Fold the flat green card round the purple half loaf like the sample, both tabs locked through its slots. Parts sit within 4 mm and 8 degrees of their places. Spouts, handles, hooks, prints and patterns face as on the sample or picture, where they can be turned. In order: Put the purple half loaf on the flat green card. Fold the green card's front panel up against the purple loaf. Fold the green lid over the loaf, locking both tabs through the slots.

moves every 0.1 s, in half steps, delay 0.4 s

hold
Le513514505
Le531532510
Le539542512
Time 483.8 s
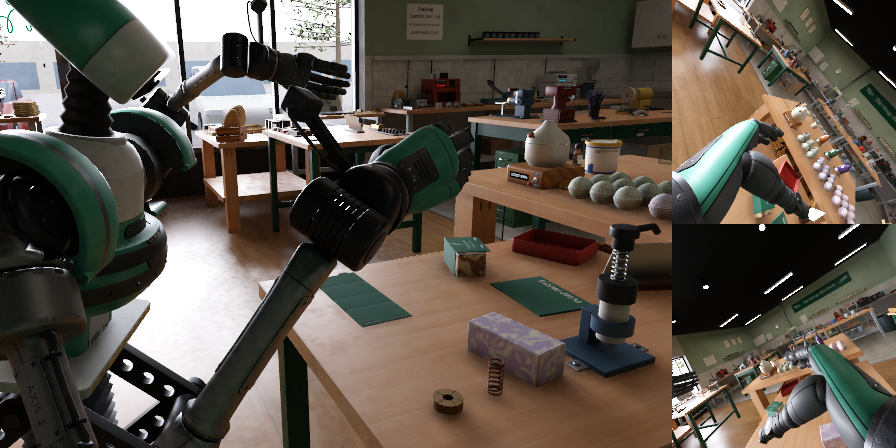C516 R520525405496520598590457512096t515488623i521606624m504606625r487607622l472604602e447592344 L505502530598518490493483402096t515512623i521394624m504394625r487393622l472396602e401521563

L500500500e538534506
Le528526505
hold
Le514510503
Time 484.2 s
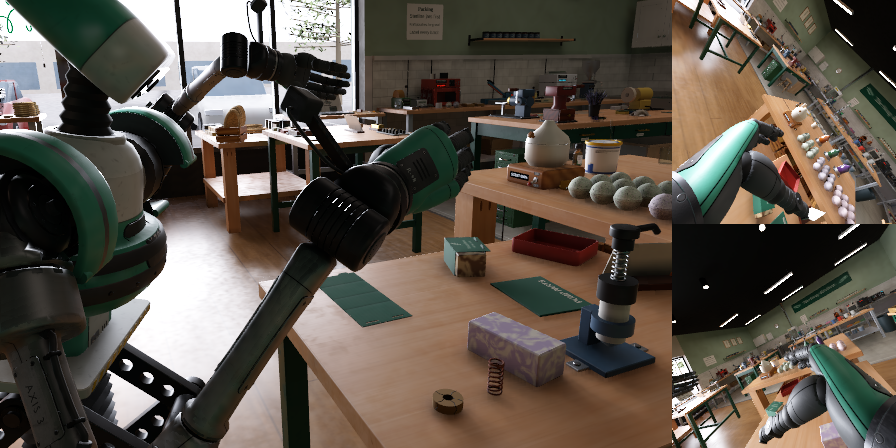C516 R520526405496520598590457512096t515488623i521606624m504606625r487607622l472604602e446592344 L505502530598518490493483402096t515512623i521394624m504394625r487393622l472396602e406527565

hold
Le511508502
hold
hold
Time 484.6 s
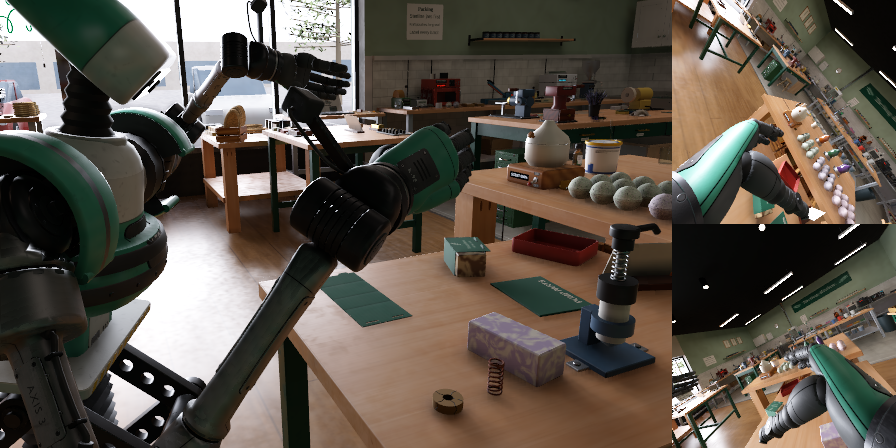C516 R520525405496520598590457512096t515488623i521606624m504606625r487607622l472604602e447592344 L505502530598518490493483402096t515512623i521394624m504394625r487393622l472396602e410531565

hold
Le506504501
hold
hold
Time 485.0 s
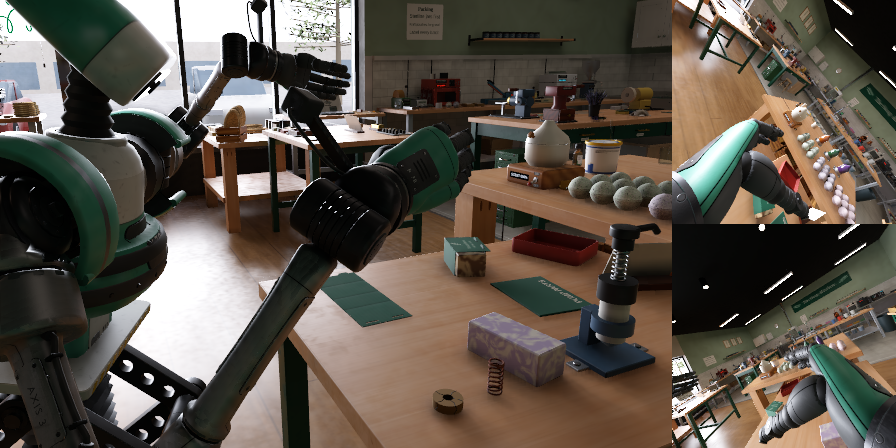C516 R520526405496520598590457512096t515488623i521606624m504606625r487607622l472604602e447592344 L505502530598518490493483402096t515512623i521394624m504394625r487393622l472396602e411532565

R500498500 L506504491501502502500t500499500i500501500m500502500r500502500l500501501
L511512481504506502500t500493501i500507501m500507500r500507500l500505503
L520526465508512504500t500491501i500508501m500506500r500507500l500506503
L530536451510516508500t500488503i500509502m500505500r500509500l500507504e523496499
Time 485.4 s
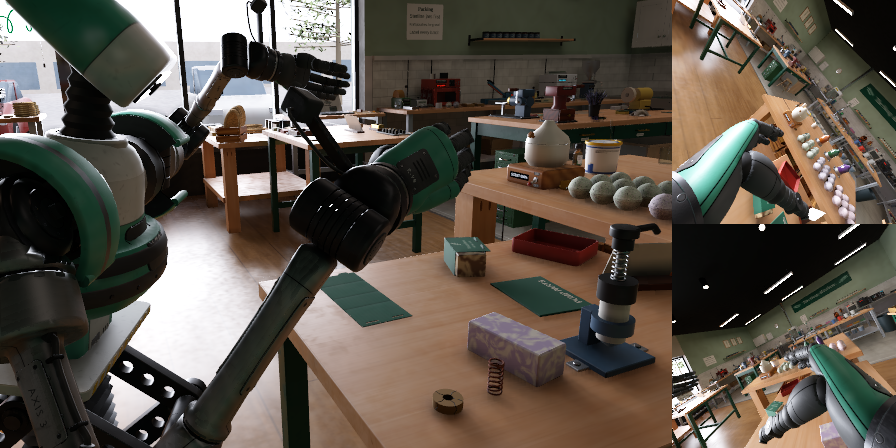C516 R520525405496520598590457512096t515488623i521606624m504606625r487607622l472604602e447592343 L505502530598518490493483402096t515512623i521394624m504394625r487393622l472396602e412532565

Re492494503 L541544439512520511500t500497500i500502500r500502500l501500500e537488497
Re497496499 L544548429513522513500t500498500i500503500m500505500r500504500l500501500e543484495
L549560416517526515500t500499500i500501500m500502500l500502501e555488492
L553566411520528515500t500480501i500510501m500507500
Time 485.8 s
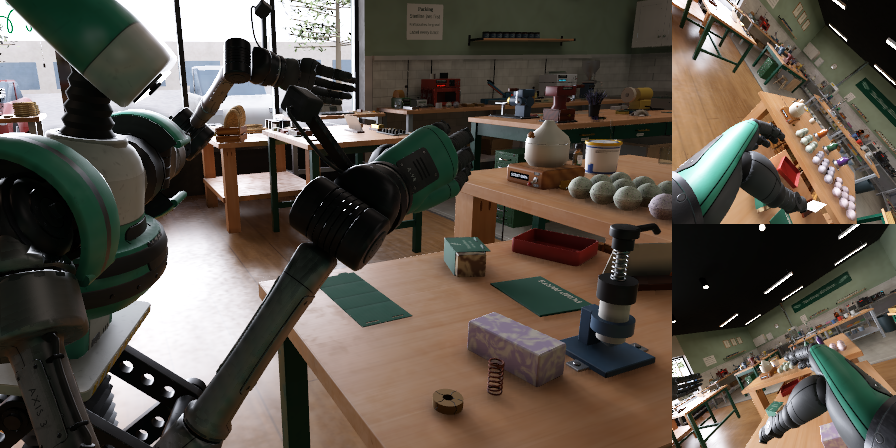C516 R520525405496520598590457512096t515488623i521606624m504606625r487607622l472604602e447592344 L509507523596522484486487402087t515503625i521403626m504400625r488401622l472402605e416533565

L551562418516526513500t500499500i500501500m500501500l500500501
L546558425513524513500t500486500i500507500m500504500l500501500
L543556425513524513500t500510498i500495499m500499500
L543556425516524513500
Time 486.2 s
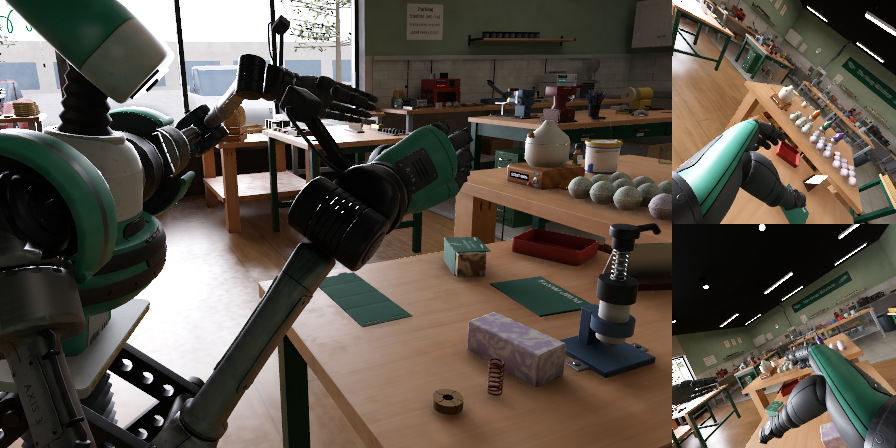C516 R520526405496520598590457512096t515488623i521606624m504606625r487607622l472604602e446592343 L519518507590533471471496404077t515498626i521407626m504404625r488405622l472403606e427530564

L545554424516524513500m500499500e563494472
L548554424513524513500
L548554424513524513500
L546554425515524512500
